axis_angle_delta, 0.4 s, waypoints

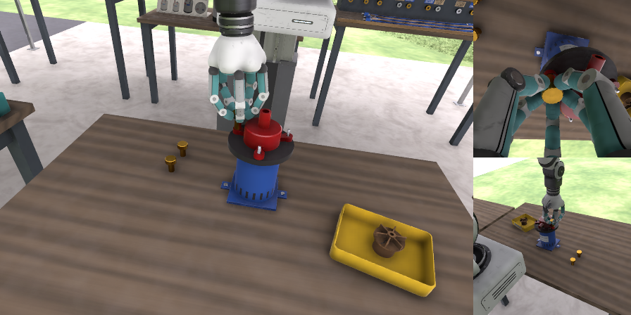R 525 31 190, 3 11 -99, 64 76 10, 21, tips 0 -18 146, 17 -6 146, 12 14 147, -10 15 146, -18 -5 145. Base. Camera 1047 107 475, -79 -11 -60, -19 98 7

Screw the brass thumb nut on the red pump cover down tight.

position: 0.0 0.0 0.0; rotation: 0.04 0.11 -0.99 48.2; gripper: 0.6; thumb: 0.0 1.4 -0.8; index: -1.8 0.7 -1.1; middle: -1.5 -1.6 -1.3; ring: 1.0 -1.8 -1.2; little: 1.8 0.4 -1.0
base: 0.0 0.0 0.0
